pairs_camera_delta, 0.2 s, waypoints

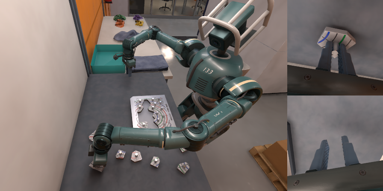R -104 -153 999, -7 74 67, -49 -60 62, 26. L -196 285 619, -30 73 62, 16 67 -72, 13. Base. Camera 693, 6 -74 -68

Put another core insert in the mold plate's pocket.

R: position x=+0 y=+0 z=+0 | L: position x=+12 y=-31 z=-17 rotation rx=+0.1 ry=-0.7 rz=-0.7 grip=-13
